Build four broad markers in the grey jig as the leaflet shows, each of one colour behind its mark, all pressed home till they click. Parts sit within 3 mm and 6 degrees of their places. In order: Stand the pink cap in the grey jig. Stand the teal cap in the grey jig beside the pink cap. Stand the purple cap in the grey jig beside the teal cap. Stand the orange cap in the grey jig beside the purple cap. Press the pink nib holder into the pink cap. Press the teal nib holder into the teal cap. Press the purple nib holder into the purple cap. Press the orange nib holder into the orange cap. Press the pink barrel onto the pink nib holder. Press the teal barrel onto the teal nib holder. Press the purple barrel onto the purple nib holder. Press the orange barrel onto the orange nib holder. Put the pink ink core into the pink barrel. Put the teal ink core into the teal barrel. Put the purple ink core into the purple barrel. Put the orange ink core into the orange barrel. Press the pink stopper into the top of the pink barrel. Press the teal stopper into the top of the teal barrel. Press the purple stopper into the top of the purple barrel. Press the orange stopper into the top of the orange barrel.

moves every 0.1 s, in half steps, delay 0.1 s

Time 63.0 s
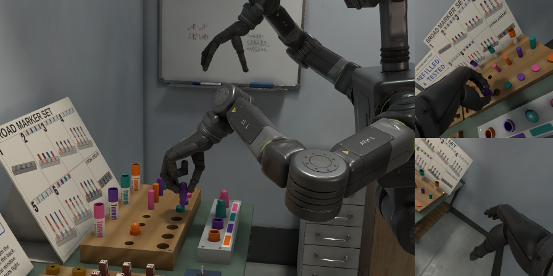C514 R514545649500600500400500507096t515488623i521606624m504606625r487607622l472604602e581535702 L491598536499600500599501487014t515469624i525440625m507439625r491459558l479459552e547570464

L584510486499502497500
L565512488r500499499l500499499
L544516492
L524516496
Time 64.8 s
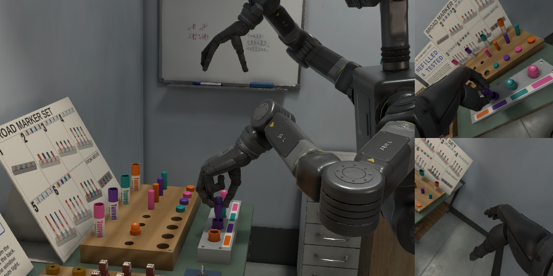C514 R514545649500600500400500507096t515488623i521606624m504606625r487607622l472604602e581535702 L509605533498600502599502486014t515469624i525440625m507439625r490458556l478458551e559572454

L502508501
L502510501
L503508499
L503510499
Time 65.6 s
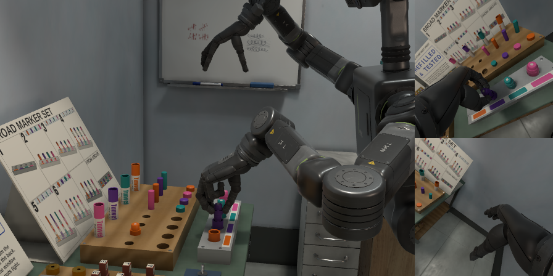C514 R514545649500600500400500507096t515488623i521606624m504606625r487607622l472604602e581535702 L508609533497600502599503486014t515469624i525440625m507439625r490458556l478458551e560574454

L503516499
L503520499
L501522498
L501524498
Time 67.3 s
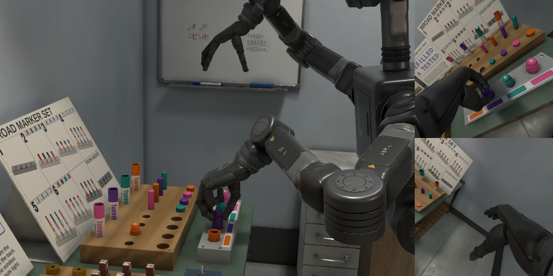C514 R514545649500600500400500507096t515488623i521606624m504606625r487607622l472604602e581535702 L508612533497600502599503486014t515469624i525440625m507440625r490457556l478458551e560576454

Lt500501500i500499500m500499500
L503498499t500501500
L503486499t500501500i500498500m501498500
L501470498t500502500i500498500m500498500
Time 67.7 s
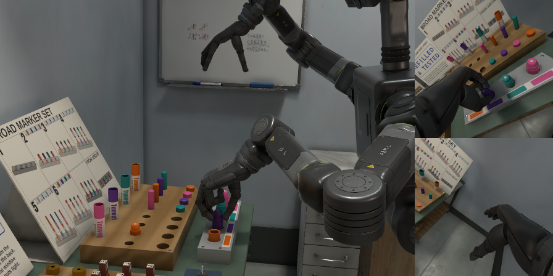C514 R514545649500600500400500507096t515488623i521606624m504606625r487607622l472604602e581535702 L509612533497600502599503487018t515471624i525438626m507438625r490457556l478458551e560576454

L496448498500500500500t500505500i500494500m500494500r500500501l500500501
L489436495t500506500i499493500m500493500r500502504l501502503
L465440486t500503500i499495500m500495500r500503505l501503504
L438450476499500497500r500502506l500501503
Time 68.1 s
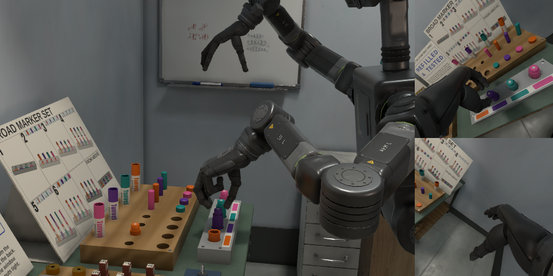C514 R514545649500600500400500507096t515488623i521606624m504606625r487607622l472604602e581535701 L507604532497600502599503486027t515475624i525433626m507433625r490458557l478458552e558573454

L416466467l500501502
L404480464498500499500l500500502
L401496461r500500502e480494515
L401506463498500499500r500500502l500500502e478496519
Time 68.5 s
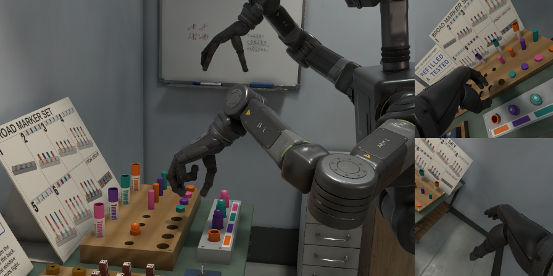C514 R514545649500600500400500507096t515488623i521606624m504606625r487607622l472604602e581535702 L492597527499600501599501486030t515476624i524431626m507431625r490460563l478460555e555570456

L405522462r500500502
L410534465r500500502l500500502
L429552472
L449558481
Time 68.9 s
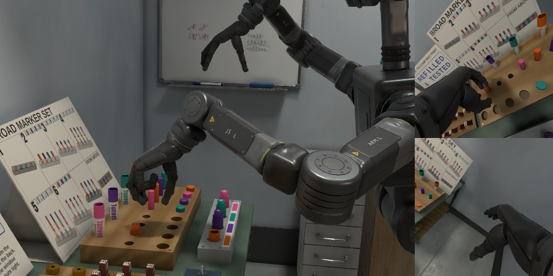C514 R514545649500600500400500507096t515488623i521606624m504606625r487607622l472604602e581534702 L472600519501600501599499486030t515476624i524431626m507431625r490460565l478460558e550570461

L475558488l501500501
L491548496
L501534498
L503520499
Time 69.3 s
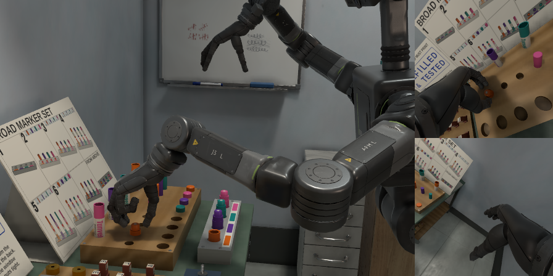C514 R513545649500600500400500507096t515488623i521606624m504606625r487607622l472604602e581534702 L465612517500600501599500486030t515476624i524431626m507431625r490460566l479460559e549575463

L503510499
hold
L502500501498500499500
Ll500501501
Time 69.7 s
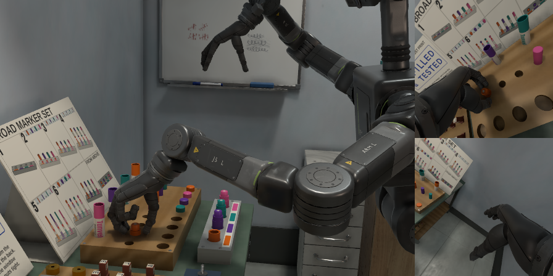C514 R514545649500600500400500507096t515488623i521606624m504606625r487607622l472604602e581534702 L465614517500600501599500486030t515476624i524431626m507431625r490460566l479460559e550576463

hold
Lt500496501i500506500m499505500
L503498499
Lt500496500i500506500m500505500
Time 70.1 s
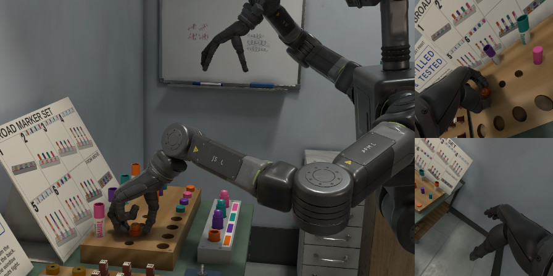C514 R514545649500600500400500507096t515488623i521606624m504606625r487607622l472604602e581534702 L465614517500600500599500486029t515475624i524431626m507432625r490460566l479461560e550576463

Lt500494500i500507500m500505500
Li500506500m500505500
Lt500495500i500505500m500505500
Lt500494498i499505498m500503498l500500499
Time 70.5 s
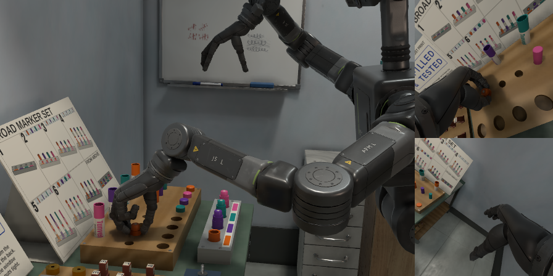C514 R514545649500600500400500507096t515488623i521606624m504606625r487607622l472604602e581534702 L465614517500600500599500486018t515471625i524438626m506438626r490460566l479461560e550576463

Lt501483494i498509496m500507496r500499498l500499498
Lt503473489i497514494m499511494r500500497l501500497
L502496501t503472488i497515494m499512494l501499497
L500482500m499513494r500500497
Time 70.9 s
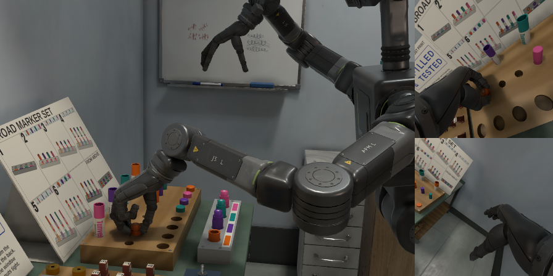C514 R514545649500600500400500507096t515488623i521606624m504606625r487607622l472604602e581534702 L465614517500600500599500486015t515469624i524439625m506439625r490459564l479461558e550576463

L500466500t503474489i497516494r500500497l500500497
L501446498t502477492i497514495m500512495l500500498
L506438501t502482494i498512496m500509496r500500497l500500498e493472497
L520442500l500499498
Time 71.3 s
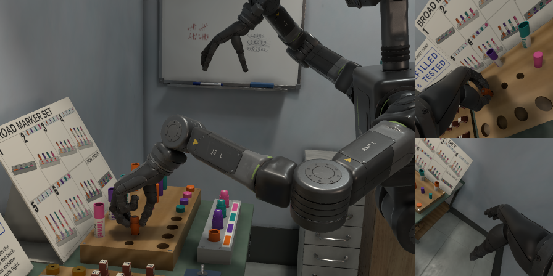C514 R514545649500600500400500507096t515488623i521606624m504606625r487607622l472604602e581534702 L465609517500600500599500486014t515468624i524439625m506439625r490460561l479461555e549574463

L539454501r500499497l500499498
L569466499l500499498
L597478501
L612490501t502480493m500510496r499499499l500499499
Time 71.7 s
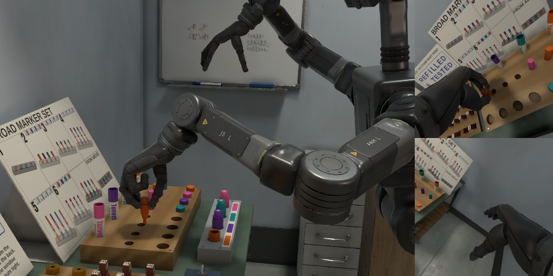C514 R513545649500600500400500507096t515488623i521606624m504606625r487607622l472604602e581535702 L472599517500600500599500487014t515469624i525440625m506439625r491459558l479459552e551570459

L614496502t503477492i497513496m500511496r499499499l500499499
L607504501t503474490i497514495m500512495
L592506501t503473489i497515494m500513494r500499499
L574510501e541486473
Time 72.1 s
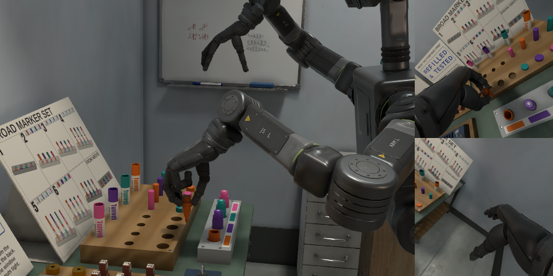C514 R514545649500600500400500507096t515488623i521606624m504606625r487607622l472604602e581535702 L494598517499600500599501486014t515468624i525440626m506439625r490458557l478458551e563568450

L555514501m499513494r500499499
L535514501
L517514501t504480494i497510497m499510496
L506508501t504481494
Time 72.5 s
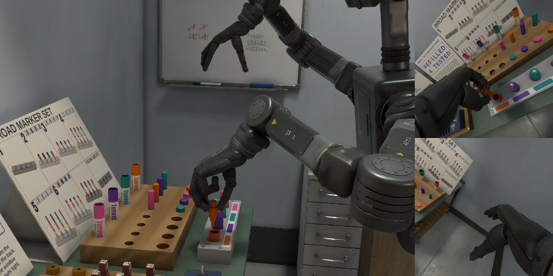C514 R514545649500600500400500507096t515488623i521606624m504606625r487607622l472604602e581535701 L506601517500600500599500487013t514468624i525441625m506439625r490457556l478458551e570567446

hold
Li497511496m500509496
hold
hold
L502498501501500503500
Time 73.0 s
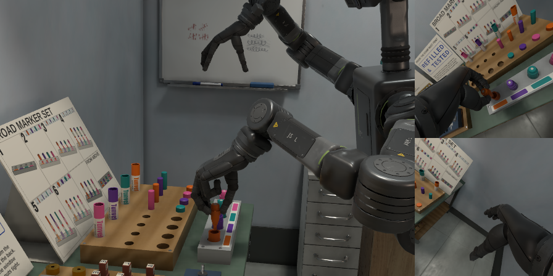C514 R514545649500600500400500507096t515488623i521606624m504606625r487607622l472604602e581535701 L507602517500600500599500486014t515469624i524440626m506439625r490457556l478458551e570567446

L502500501502500505500
L503502499
L503506499501500503500
L502510501
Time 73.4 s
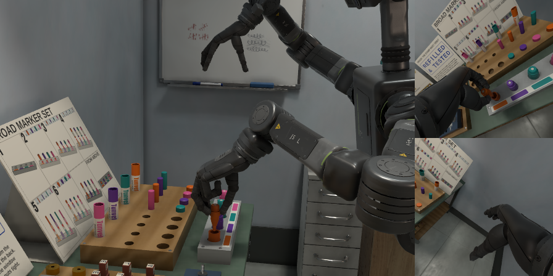C514 R514545649500600500400500507096t515488623i521606624m504606625r487607622l472604602e581535701 L506603517498600501599502487014t515469624i524440626m506439625r490457556l478458551e571567445

L502510501
L502508501
L503508499
L503508499
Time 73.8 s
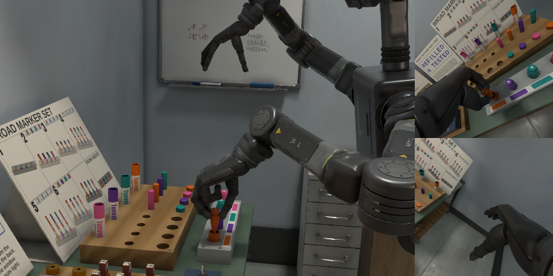C514 R514545649500600500400500507096t515488623i521606624m504606625r487607622l472604602e581535701 L506605517498600501599503486014t515469624i524440626m506439625r490457556l478458551e572567445

L500508500
L500508500
L502510501
L503512499t504479493i497512496m499510496
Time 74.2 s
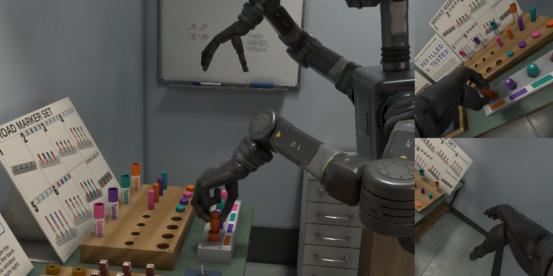C514 R514545649500600500400500507096t515488623i521606624m504606625r487607622l472604602e581535701 L506607517497600501599503486014t515469624i524440626m506439625r490457556l478458551e572568445

L503514499t504476491i497513495m499511495
L501514498t504474490i497514495m499512495
L500514500t504472489i497515494m500512494
L503516499t504473489
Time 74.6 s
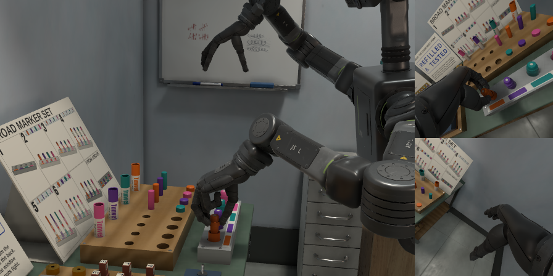C514 R514545649500600500400500507096t515488623i521606624m504606625r487607622l472604602e581535701 L506609517497600501599503486014t515468624i524440626m505439625r490457556l478458551e573569445

L503518499
L503520499
L501524498
L501526498
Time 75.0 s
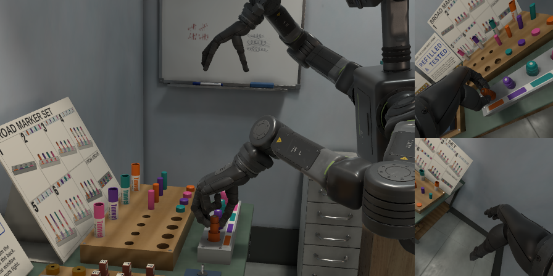C514 R514545649500600500400500507096t515488623i521606624m504606625r487607622l472604602e581535701 L506610517497600501599504486014t515468624i524440626m506439624r490457556l478458551e573569445

L501524498
L503522499
L503520499
L503520499
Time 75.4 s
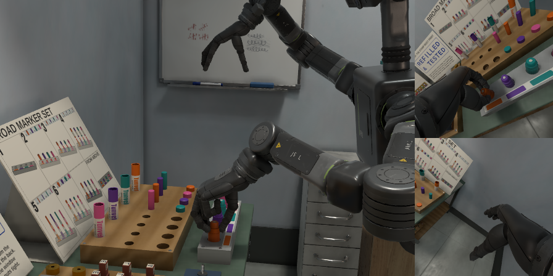C514 R514545649500600500400500507096t515488623i521606624m504606625r487607622l472604602e581535701 L506613517497600501599503486014t515468624i524440626m506439624r490457556l478458551e573570445

L501524498
L498500499500500500500t503473489
L501500498499500497500
hold
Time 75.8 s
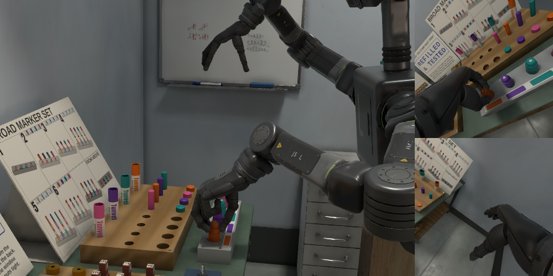C514 R514545649500600500400500507096t515488623i521606624m504606625r487607622l472604602e581535701 L506612517496600501599504486014t515469624i524440625m506439624r490457556l478458551e573570445

hold
hold
hold
Lt503474490i498514495
L503500499t501487497i499507498m500506498
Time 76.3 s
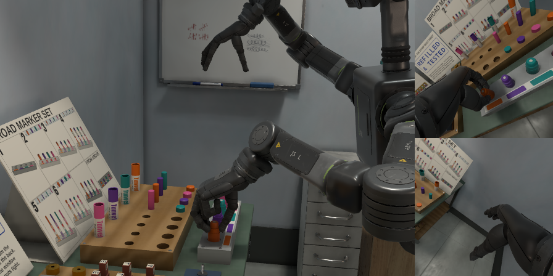C514 R514545649500600500400500507096t515488623i521606624m504606625r487607622l472604602e581535701 L506613517497600501599503486014t515469624i524440625m506439624r490457556l478458551e573570445

Lt500501500i499500500m500500501
Li499499500m500499500
L503498499t500501500i499498500m500498500
L503486499t500501499i500498499m500498499
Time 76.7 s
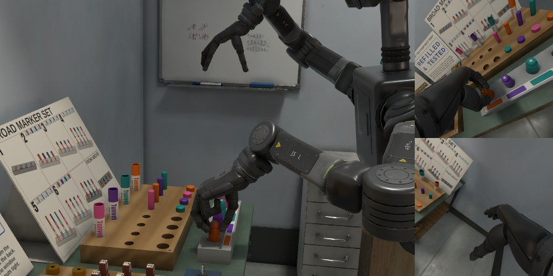C514 R514545649500600500400500507096t515488623i521606624m504606625r487607622l472604602e581535701 L506612517497600501599503486018t515471624i524439626m506438625r490457556l478458551e573570445

L500468500t500503500i500497500m500497500
L496448500t500506500i500492500m500493500r500502503l500500502
L487440500t500505500i500493500m500494500r500502506l501502505
L460442497t500502500m500497500r500501505l500502503
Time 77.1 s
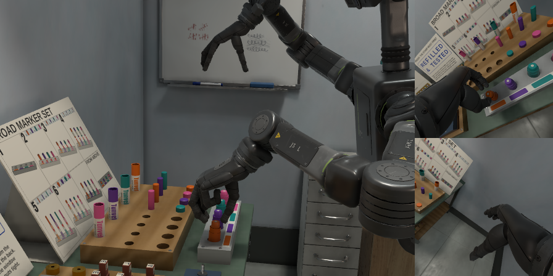C514 R514545649500600500400500507096t515488623i521606624m504606625r487607622l472604602e581535701 L506605517497600501599503486027t515475624i524433626m506433625r490459557l478458552e572569445

L432450495499500497500i500499500r500500503l501502505
L408462495r500500502l500501504
L397472494r500500502
L393478492r500500502e440500543
